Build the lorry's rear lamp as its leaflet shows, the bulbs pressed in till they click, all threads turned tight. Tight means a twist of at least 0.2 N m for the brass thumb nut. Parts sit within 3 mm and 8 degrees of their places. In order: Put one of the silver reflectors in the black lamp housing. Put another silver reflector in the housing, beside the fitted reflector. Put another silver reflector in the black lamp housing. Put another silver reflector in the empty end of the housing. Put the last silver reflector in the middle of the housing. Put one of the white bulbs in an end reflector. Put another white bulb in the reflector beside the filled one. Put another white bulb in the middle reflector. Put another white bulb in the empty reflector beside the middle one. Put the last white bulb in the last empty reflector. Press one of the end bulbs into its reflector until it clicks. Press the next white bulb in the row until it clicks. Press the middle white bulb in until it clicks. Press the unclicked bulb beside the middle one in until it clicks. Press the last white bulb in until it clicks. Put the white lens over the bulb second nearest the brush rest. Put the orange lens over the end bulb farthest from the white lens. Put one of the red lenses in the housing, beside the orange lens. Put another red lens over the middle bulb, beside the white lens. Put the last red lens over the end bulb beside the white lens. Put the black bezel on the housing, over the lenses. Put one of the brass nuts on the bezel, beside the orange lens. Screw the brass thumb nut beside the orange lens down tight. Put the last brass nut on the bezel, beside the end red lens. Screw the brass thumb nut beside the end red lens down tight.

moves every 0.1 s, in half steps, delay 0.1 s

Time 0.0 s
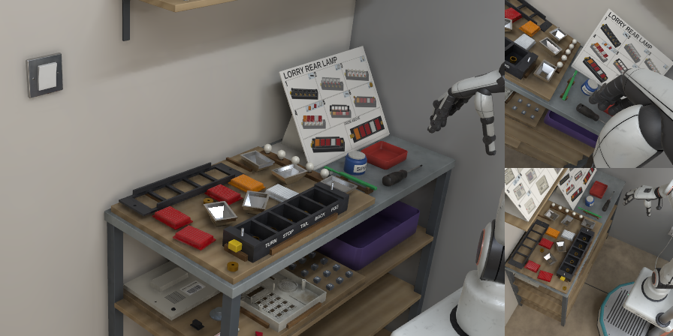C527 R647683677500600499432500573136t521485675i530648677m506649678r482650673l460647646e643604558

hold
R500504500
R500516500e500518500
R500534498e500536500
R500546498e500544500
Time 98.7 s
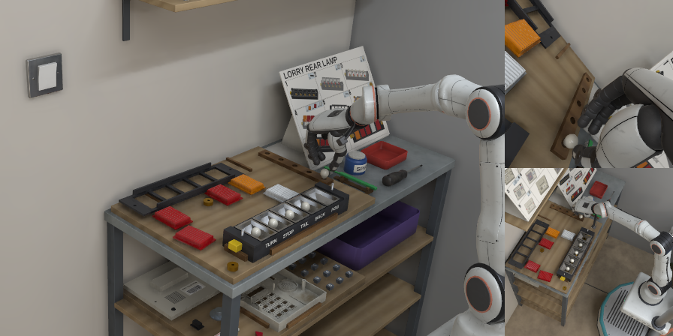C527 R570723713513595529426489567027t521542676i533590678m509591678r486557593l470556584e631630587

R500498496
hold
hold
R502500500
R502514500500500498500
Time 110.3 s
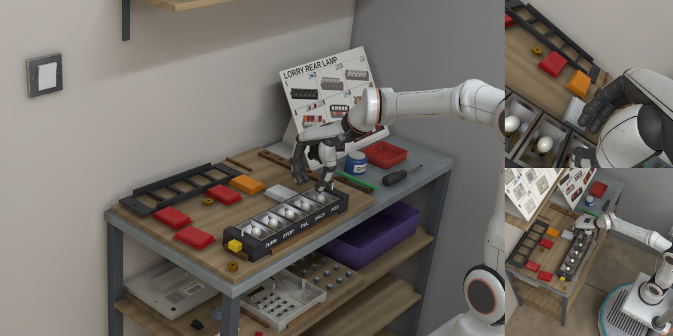C527 R555719671498600506426494567031t521539677i534592678m509592678r486557594l469556585e639625568

R466508461
R482502480500500502500
hold
hold
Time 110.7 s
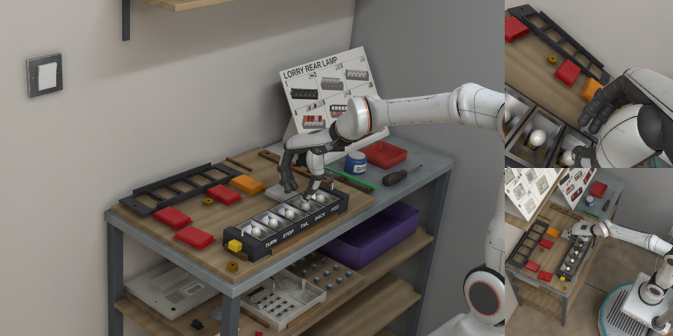C527 R548720665498600507426494567030t521541677i534592678m509592678r486557594l469556585e640625565

hold
hold
R502502500
R502504500
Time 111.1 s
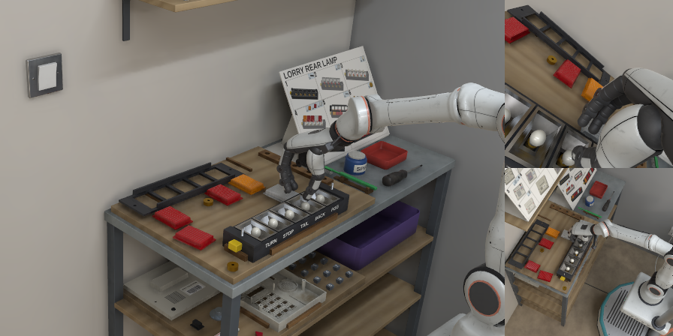C527 R548720665497600507426493567030t521541677i534592678m509592678r486557594l469556585e640625565

R502508500
R502510500
R502514500
R502516500
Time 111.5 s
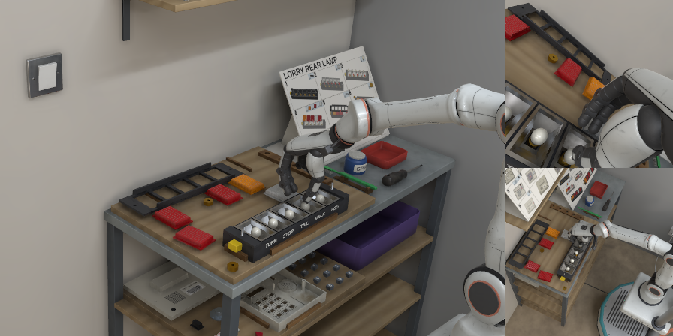C527 R548722665497600507426493567030t521541677i534592678m509592678r486557594l469556585e639625566

R502522500
R502528500
hold
hold
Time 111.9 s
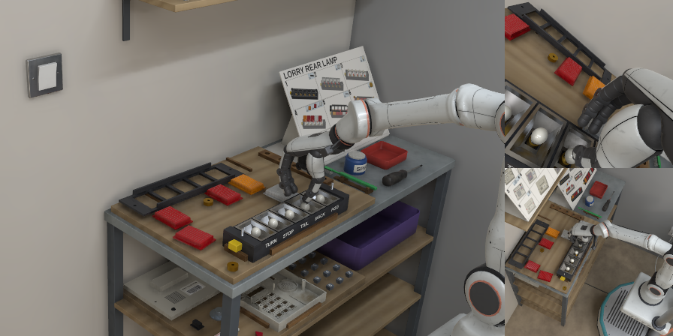C527 R549723665498600506426494567028t521542676i534592678m509592678r486557594l469556585e639625567

Rt500498501
hold
R500520498t500497501
R497494494
R491466487
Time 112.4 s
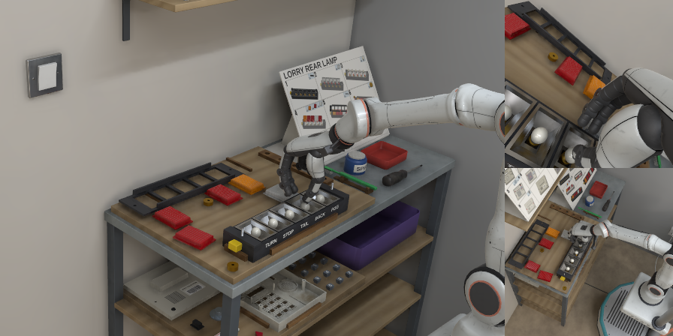C527 R549723665498600506426494567028t521542676i534592678m509592678r486557594l469556585e639625567

R473468469t500499500
R457492450t500501500
R455512450
R466510463
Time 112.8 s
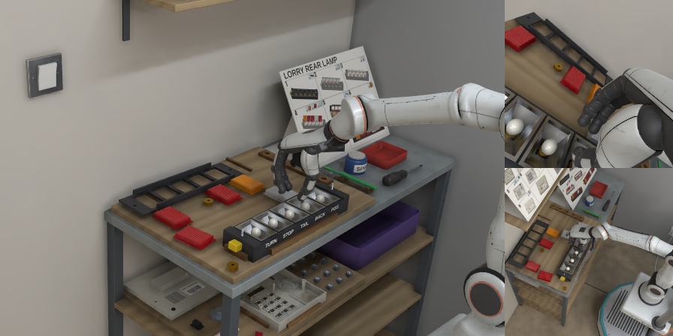C527 R543719659498600507426494567031t521540677i534592678m509592678r486557594l469556585e640625564

R484506479
hold
R502498500
hold
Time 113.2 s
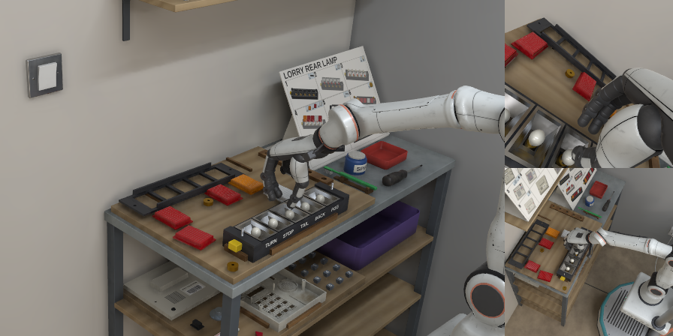C527 R538720654498600507426493567030t521541677i534592678m509592678r486557594l469556585e640625564

hold
hold
R500502500
R500504500
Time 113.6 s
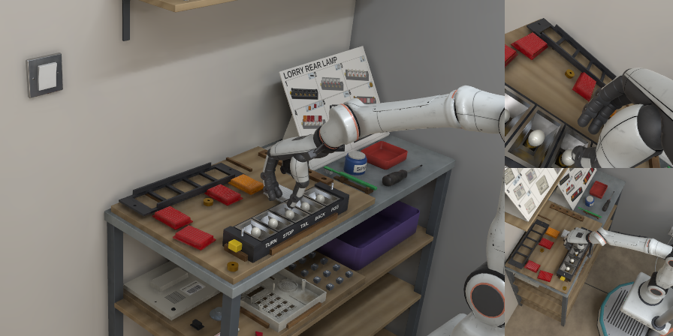C527 R538720654497600507426493567030t521541677i534592678m509592678r486557594l469556585e640625564

R502508500
R502512500
R502514500
R502514500
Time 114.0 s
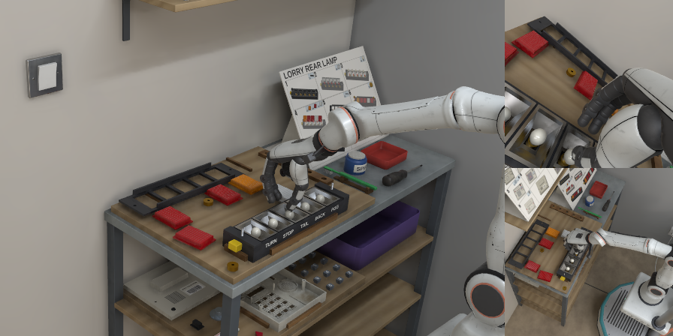C527 R538722654497600507426493567030t521541677i534592678m509592678r486557594l469556585e639625565

R502522500
R502528500
R502528500
Rt501500500
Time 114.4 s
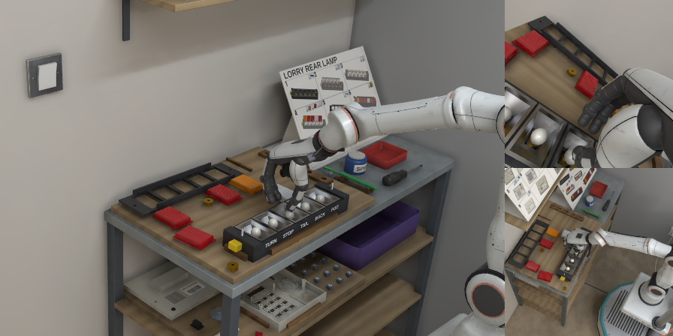C527 R538723653498600506426494567029t521541677i534592678m509592678r486557594l469556585e639625565

hold
Rt501499500
R502520500
R498494496t501499501
R491466487500500502500
